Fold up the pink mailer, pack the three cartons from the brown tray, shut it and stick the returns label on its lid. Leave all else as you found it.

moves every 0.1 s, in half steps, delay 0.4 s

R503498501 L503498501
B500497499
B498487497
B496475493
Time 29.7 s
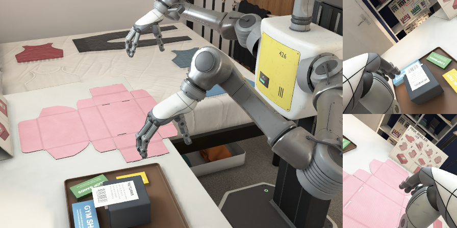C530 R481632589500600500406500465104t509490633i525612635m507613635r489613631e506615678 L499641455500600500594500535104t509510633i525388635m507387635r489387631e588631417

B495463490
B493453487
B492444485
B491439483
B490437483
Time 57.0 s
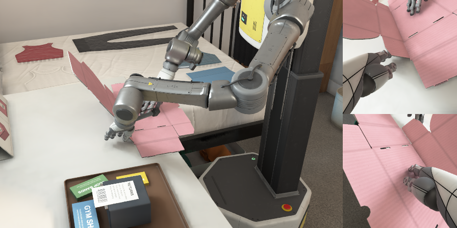C530 R498696604507599515430516430040t530604601i529655604m504666610r481656606e522665699 L469691511508598484544482412040t530396601i529345605m505334610r481343606e559624497

L533480571501508497500
L530494575501506497500i501499499
L520508576
L505520576
L495520556
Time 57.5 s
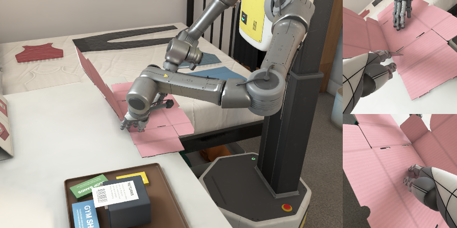C530 R498696604507599515430516430040t530604601i529655604m505666610r481656606e522665699 L480684519505598483534483408039t530396601i528346605m505334610r481343606e569622491

L496506514r500501500
L502486468
L510472432r500499498
L513470421504502501500r500499499
L510472424514506504500r500499499
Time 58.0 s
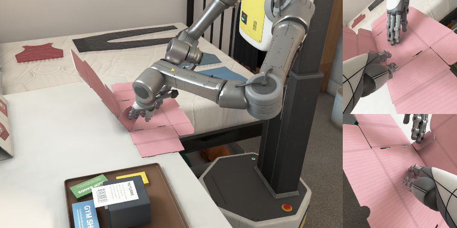C530 R498696604507599515430516430040t530604601i529655604m505666610r481656606e522665699 L484686537506598484532483407040t530396601i529345604m505334610r481344606e568627493

L505478437523512507500
L503484449530514507500
L499490463527512506500
L499494484
hold
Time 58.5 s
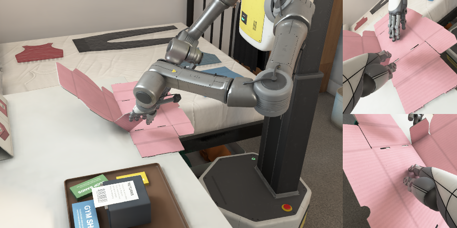C530 R498696604507599515430516430040t530604601i529655604m505666610r481656606e522665699 L485681522504599488530488405040t530396601i529345604m505334610r481344605e573621489

hold
hold
L500500500500500500500t500502502i500502502
Lt495519518i499510511m500506507r500502502
L501498502t488554534i498521520m501518516r502511511
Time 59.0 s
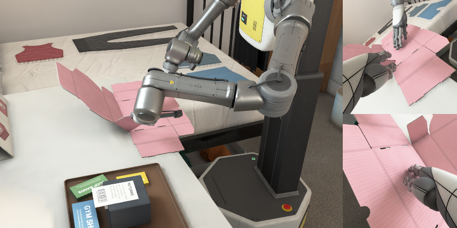C530 R498696604507599515430516430040t530604601i529655604m505666610r481656606e522665699 L485679514499600506522506403040t530396601i529345604m505334610r481344605e574621488

Lt482590532i497530523m502534521r505520517
Lt484590515i497529518m502540516r507536522
Lt490560501m501531510
Li499512505m500517504r502517507
Lt498513497m500508502r501508502
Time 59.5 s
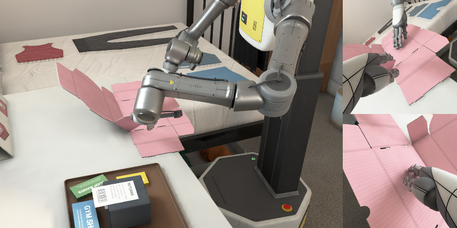C530 R498696604507599515430516430040t530604601i529655604m505666610r481656606e522665699 L485679514499600506522506403051t525415619i528354615m505341618r482347609e574622489

Lm500504500
L495492510504502499500t500500499i500507501m500505499r500507501
L479478526513506494500t501495500i500508501m500506500r500507501
Rm502479518 L466470538522508489500t501492500i500509500m500507500r500508500
L461470542523508486500i500505500m500509500r500509500
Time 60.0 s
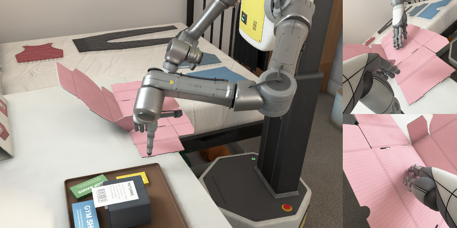C530 R498696604507599515430516430040t530604601i529655604m505666610r481656606e522665699 L485679514499600506522506403103t509505634i525386634m507385636r488383630e574622489

L465472541521508487500t501494500i500506500m500510500r500510500
L470476539522508489500t501493500i500507500m500511500r500511500
L472480538520506490500t502491500i500510500m500511500r500511500
L474482538517506488500t502490500i500511500m500511500r500511500e439490538
L476484537515506489500t502489500i500511500m500511500r500510500
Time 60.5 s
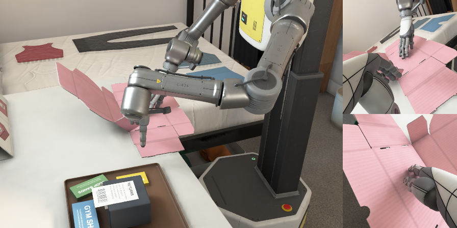C530 R498696604507599515430516430040t530604601i529655604m505666610r481656606e522665699 L479674521506598519518517403088t510501634i525398635m507395635r489395631e563622493

L477488534515504489500t502489500i500511500m500511500r500510500
L480490531513502489500t502489501i500511500m500511500r500505500
Rm501479518 L482492531512502492500t502490501i500505500m500505500r500505500
L486494529510502493500t501491500i500505500m500505500r500505500
L486494528510502493500t501497500i500505500m500505500r500505500
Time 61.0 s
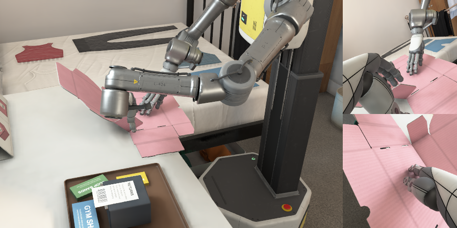C530 R498696604507599515430516430040t530604601i529655604m505666610r481656606e522665699 L472668531518592535515533407059t512488634i525412635m507413635r489413631e548621503

L489496524508502493500t501496500m500505500r500505500
L490496522506502494500t501497500i500505500m500505500r500505500
L493498519505500496500t501496500i500505500m500505500r500505500
L495496518503500497500t501496500r500505500
L498498515t500494499i500503499m500502499r500504500
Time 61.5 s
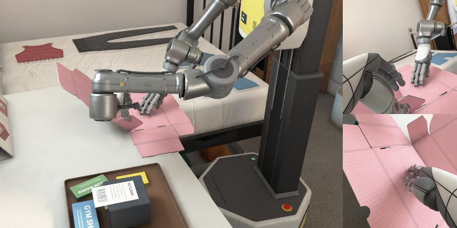C530 R498696604507599515430516430040t530604601i529655604m505666610r481656606e522665699 L467666539526585546516543411034t515474634i525424635m507424635r489422631e537620512

L500502513t500500499i500501500m500501500r500501500
L504508511500500500500t500500499r500501500
L508514512t500494499i500503500m500502500
L512522511t501486497i499507498m500504499
L514528510t499503501i500499500m500499500
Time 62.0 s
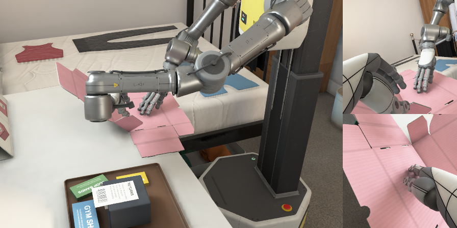C530 R498696604507599515430516430040t530604601i529655604m504666610r481656606e522665699 L465666543529582549517546413021t515468634i525431635m507431635r489430631e533619517

L516532512t499505501i500498500m500498500
Rm502479518 L516534512t499507502i501496501
L516530512t500502501
L516528510
L513524508
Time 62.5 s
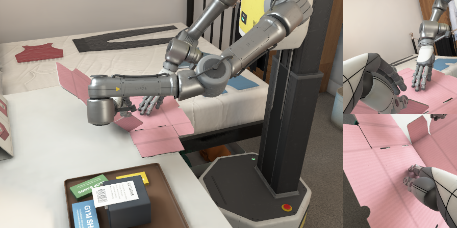C530 R498696604507599515430516430040t530604601i529655604m504666610r481656606e522665699 L467671546530582549517546413009t517460632i524435634m507434635r489431631e535623517

L511522509e499506504
L511520509
L511518509
L509514510
L506506506
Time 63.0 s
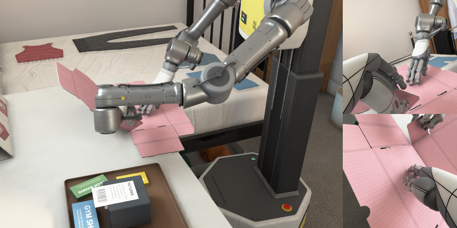C530 R498696604508599515430516430040t530604601i529655604m505666610r481656606e522665699 L471680548530582549517546413020t516468634i525431635m507431635r489431631e538629517

hold
hold
L503500503t500498500m500501500r500501500
L503504503t501495500i500504500m500504500r500505500
L503504503t501495500
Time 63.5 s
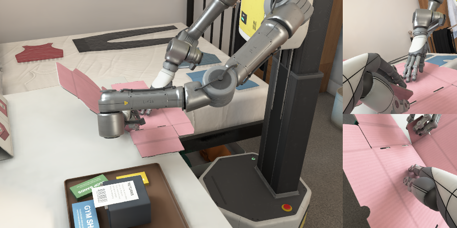C530 R498696604508599515430516430040t530604601i529655604m505666610r481656606e522665699 L473684550530582549517546413020t516468634i525431635m507431635r489431631e540631517

Lt501495500i500504500m500504500r500505500
Lt501496500i500504500m500504500r500505500
Lt501496500i500504500m500504500r500505500
Rm502479519 Lt501496500i500504500m500505500r500505500
Lt500501500i500505500m500505500r500500499
Lt500501500i500505500m500505500r500500499
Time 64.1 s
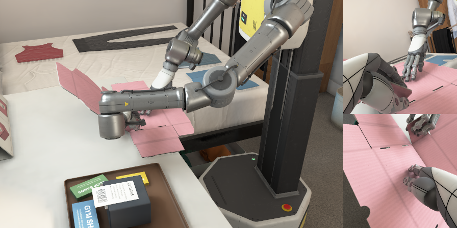C530 R498696604507599515430516430040t530604601i529655604m505666610r481656606e522665699 L473685550530582549517546413011t516463634i525435635m507435635r489436631e540632517

L503498503i499505500m500502500
L506498511494496506500t501490497i499502498m500501499
L510500518486490515500t503477492i498508496m500504498r500502499
L516502524479484521500t504468486i497513493m499508496r500504499
L517502526477480522500t503469485i497517492m499510495
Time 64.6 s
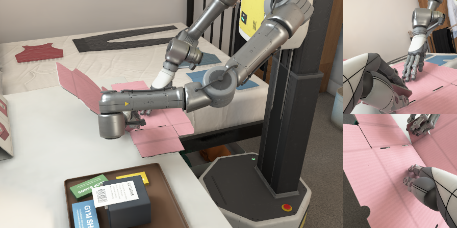C530 R498696604508599515430516430040t530604601i529655604m505666610r481656606e522665699 L473685550529582549517546413003t517461635i525442635m507442635r489438631e540631517

L515502527477476522500t503471486i496518491m499511494
L513502527479474521500t503471486r500504499
L513504527482474522500t503469485i491515493m500509495
L510506526483474520500t504468485e554502472
Rm502479518 L508508525483472520500t504468484i491515492e546504479
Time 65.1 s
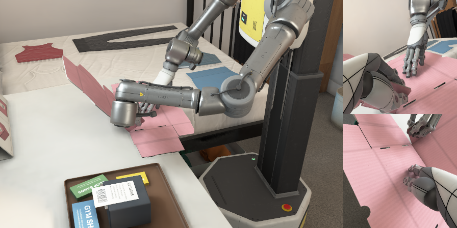C530 R498696604507599515430516430040t530604601i529655604m505666610r481656606e522665699 L475686554514591539521536409000t518456634i526443635m506442635r489440631e554635506

L506508525483472518500t504468485i491516492r500503499
L504510526485470517500t504469485
L503510524487470519500t504469485i494518491
L502510520488470521500t504471486m498510495r500504498
L500510519490468520500t503471486
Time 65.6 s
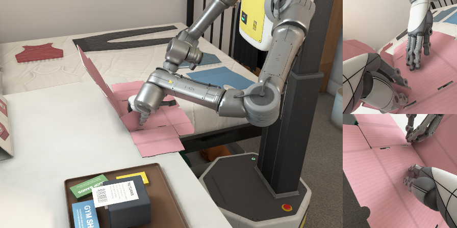C530 R498696604507599515430516431040t530604601i529655604m505666610r481656606e522665699 L476688558489597521538523410000t517457634i530445634m508443635r489441631e570636497

Rm501480517 L498508520490468522500t503471486
L498508520490468522500t503471486
L497508518490468522500t503471486e544592587
L497510516491472519500t502471486
L497510511494480514500t502471486
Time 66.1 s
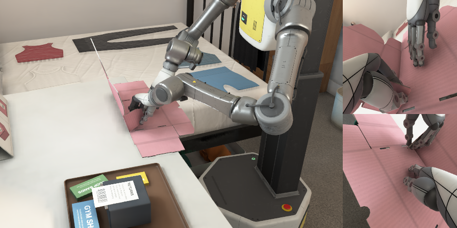C530 R498696604507599515430516430039t530604601i529655604m505665610r481656606e522665699 L476690563471596503558520421000t518456634i521443635m506442635r489441631e581647501

L500510506496488508500t502471486
L501512504t502471486
L501514502t501472486r500503499
L500514500t501472486
L500514500500500500500t501472486
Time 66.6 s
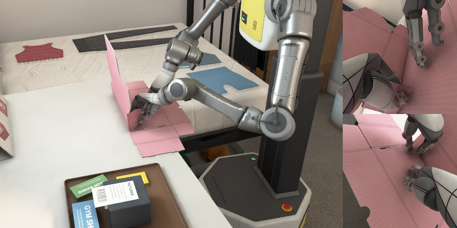C530 R498696604507599515430516430040t530604601i529655604m505665610r481656606e522665699 L474692566457589487572525435000t518456634i521443635m506442635r489441631e590667520

Lt500472487
Lt500472487
Re500502487 Lt500472487i500520490
Re530524474 Lt500473487
R504516505m501480518e564546457 Lt499473487i499519490
